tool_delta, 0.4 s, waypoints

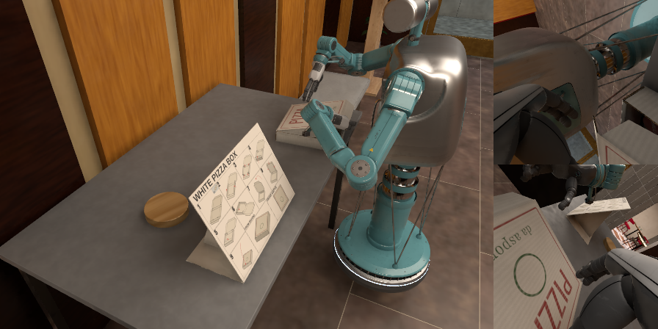R 274 724 1512, -17 98 2, -44 -6 -90, 96, tips 15 -12 123, 21 106 124, 4 106 125. L 347 735 1285, 16 45 88, -95 -18 26, 77, tips 15 -2 124, 21 -96 125, 4 -92 125. Base. Camera 885, -1 59 81, 100 2 0

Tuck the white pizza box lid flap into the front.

R474521515522511525500t500500500i500500500m500500500 L492500497499499512490t500491500i500507500m500503500 B500500500
